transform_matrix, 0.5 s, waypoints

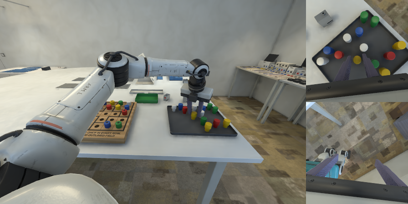R 328 -339 275, 0 0 -100, 0 -100 0, 128. L 654 264 44, 34 5 -94, 15 -99 0, 38. Base. Head 45 28. Camera 135 64 376, 63 62 -46, 70 -71 0
right matrix: 1.000 0.000 0.000 0.328 0.000 -1.000 0.000 -0.339 0.000 0.000 -1.000 0.275; gripper: 0.128
left matrix: 0.929 0.147 0.340 0.654 0.138 -0.989 0.050 0.264 0.344 0.000 -0.939 0.044; gripper: 0.038
base: 0.000 0.000 0.000
head: 0.779 0.483

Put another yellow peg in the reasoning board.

left matrix: 0.929 0.147 0.340 0.653 0.138 -0.989 0.050 0.264 0.344 0.001 -0.939 0.044; gripper: 0.017
